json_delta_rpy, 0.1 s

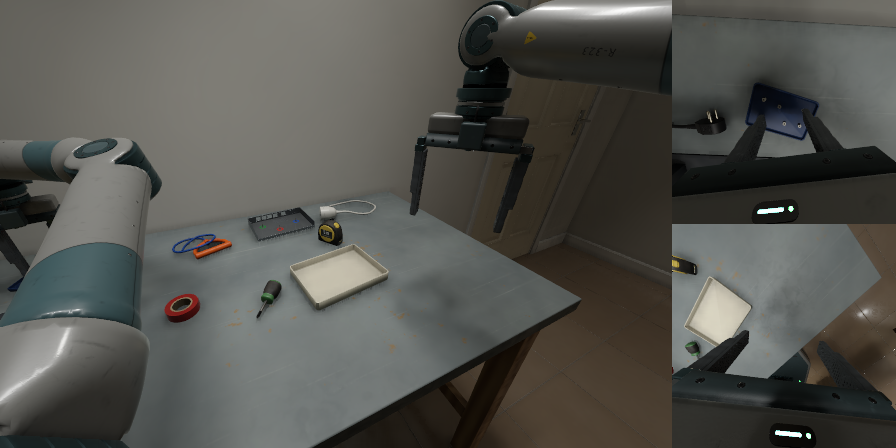R 599 65 997, 0 0 -100, 0 -100 0, 128. L 239 901 816, 0 0 -100, 91 -42 0, 68. Base. Camera 134 48 1199, 77 43 -47, 49 -87 0

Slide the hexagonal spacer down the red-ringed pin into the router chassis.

{"left": {"position": {"x": -2.3, "y": -4.0, "z": -1.2}, "rotation": {"roll": -0.2, "pitch": -0.2, "yaw": -2.0}, "grip": 0.35}}
